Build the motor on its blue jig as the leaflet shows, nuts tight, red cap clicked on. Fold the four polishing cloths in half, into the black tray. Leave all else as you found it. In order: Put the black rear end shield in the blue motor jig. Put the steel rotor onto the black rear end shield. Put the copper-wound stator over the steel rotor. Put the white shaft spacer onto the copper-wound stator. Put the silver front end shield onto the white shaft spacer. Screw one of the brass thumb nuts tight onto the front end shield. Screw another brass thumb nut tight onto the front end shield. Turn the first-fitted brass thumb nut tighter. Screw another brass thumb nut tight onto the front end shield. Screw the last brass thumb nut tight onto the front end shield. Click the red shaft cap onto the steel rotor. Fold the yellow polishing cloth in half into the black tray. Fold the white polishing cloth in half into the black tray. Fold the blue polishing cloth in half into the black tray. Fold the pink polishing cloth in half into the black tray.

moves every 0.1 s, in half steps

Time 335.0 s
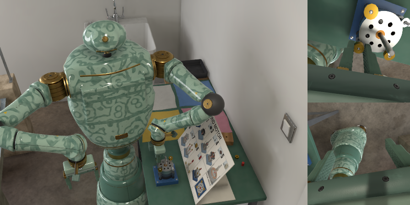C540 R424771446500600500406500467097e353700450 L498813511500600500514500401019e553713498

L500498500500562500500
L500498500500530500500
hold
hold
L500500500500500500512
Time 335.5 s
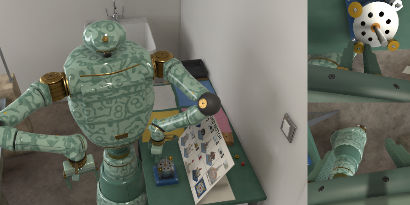C540 R424771446500600500406500467097e353700450 L498813511500600500485500401019e550710495

hold
hold
hold
hold
L500498502500474500500
L500498502500426500500
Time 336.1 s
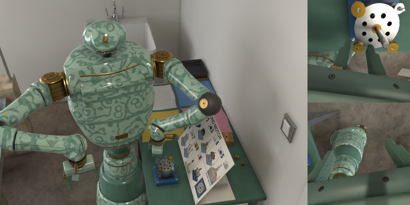C540 R424771446500600500406500467097e353700450 L498813511500600500500500400031e551710496

L500500502500392500500
L500500502500382498500
L500500500500380498500
L500500500500378500500
L500500502500378500500
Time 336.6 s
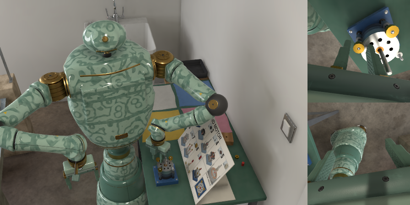C540 R424771446500600500406500467097e353700450 L499813511500600500589500455031e559719505

L500500502500380500500
L500500500500380498500
L498500500500380498500
L498498500500380500500
L500498498500380500500
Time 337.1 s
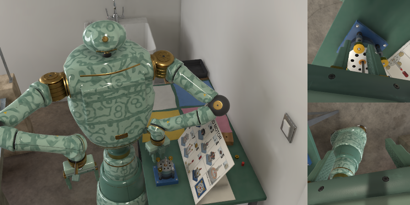C540 R424771446500600500406500467097e353700450 L499813511500600499579500561031e564728514

L502500500502378500500
L500500500502380500500
L498500500500408498500
L500500502500454498500
hold
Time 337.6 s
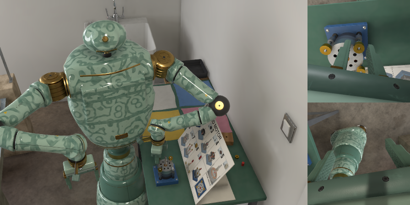C540 R424771446500600500406500467097e353700450 L499813511501600500514500599031e566733519

hold
hold
L498500500
hold
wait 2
L500498502500500500493
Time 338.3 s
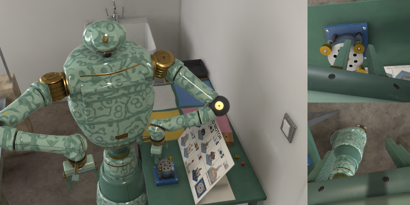C540 R424771446500600500406500467097e353700450 L499813511501600500515500599031e565733519

hold
L500500500500500500493
hold
L500500500500500500493
hold
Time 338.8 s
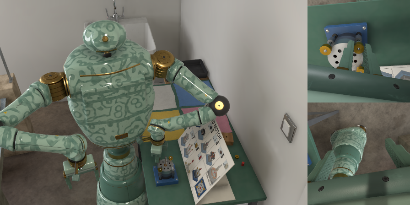C540 R424771446500600500406500467097e353700450 L498813511500600500515500599019e565733519

hold
L500500500500500500504
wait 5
L500500500500518500500
L502500500500550500500
L502500500498572502500
L502500500498580502500
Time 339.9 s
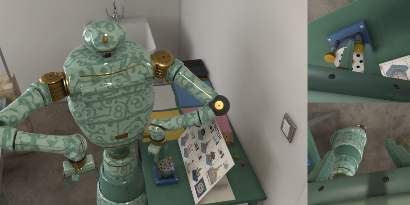C540 R424771446500600500406500467097e353700450 L498813512500600500551500586019e565731518

L500500500498582500500
L500500500498580500500
L500500500498580500500
L500500500500580500500
L500500500500580500500
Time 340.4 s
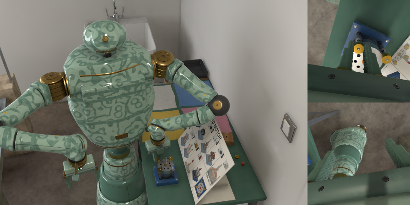C540 R424771446500600500406500467097e353700450 L499813512500600500596500528019e564727513

L500500502500578502500
L500500502498580502500
L500500502498582502500
L500500502500582500500
L500500502500580500500
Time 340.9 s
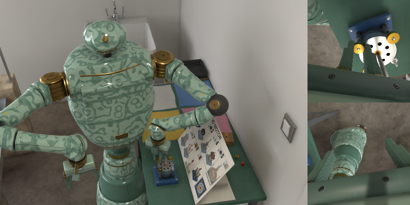C540 R424771446500600500406500467097e353700450 L499813511500600499589500455019e561721507

L500500502500578500500
L500500502500578500500
L500500502500580500500
L500500502500580500500
L500500502500578500500
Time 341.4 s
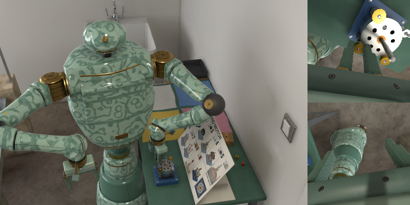C540 R424771446500600500406500467097e353700450 L499813511500600499535499406019e555715500

L500498502500580500500
L500498502500580502500
L500498502500562500500
L500498502500530500500
L499498504500508500500
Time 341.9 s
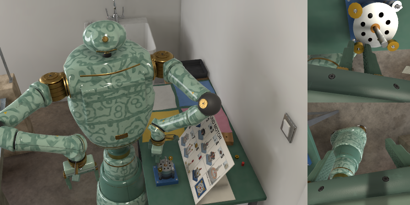C540 R424771446500600500406500467097e353700450 L499813511500600499485499401019e550710495

hold
hold
L500500502500500500512
hold
hold
hold
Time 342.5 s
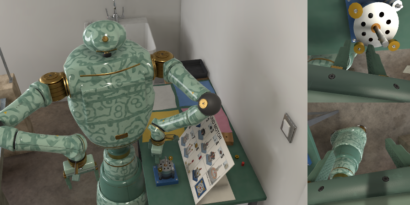C540 R424771446500600500406500467097e353700450 L499813511500600499484499401031e550710495

hold
hold
L500498500500472500500
L500498500500426500500
L498500500500392500500
L500500500500380498500
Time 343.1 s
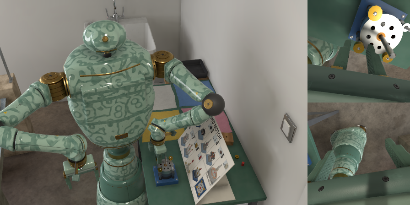C540 R424771446500600500406500467097e353700450 L499813511500600499541500409031e555714499

L500500500500380498500
L500500502500380500500
L500500502500378500500
L498498500500378498500
L498500500500380498500
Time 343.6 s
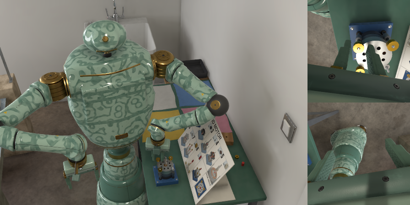C540 R424771446500600500406500467097e353700450 L499813511501600500600499498031e561723508

L498500500500380500500
L500500500500380500500
L500498500500380498500
L500500502500382498500
L498500502500380500500
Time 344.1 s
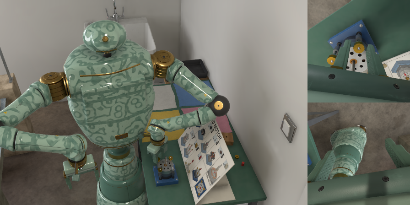C540 R424771446500600500406500467097e353700450 L499813511501600500545500589031e565730516

L500500502500406500500
L500500500500454500500
hold
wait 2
L500498502
hold
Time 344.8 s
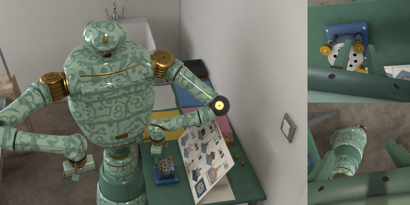C540 R424771446500600500406500467097e353700450 L499813511500600500516500599031e566733519

hold
hold
L500500500500500500493
hold
L500500500500500500493
hold
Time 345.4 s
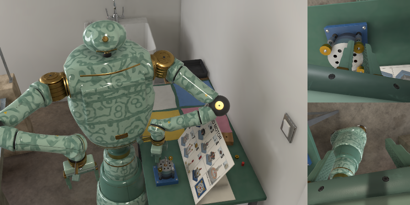C540 R424771446500600500406500467097e353700450 L499813511500600500516500599019e566733519

L500500500500500500493
hold
hold
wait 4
L500500500500518500500
L500500500500548500500
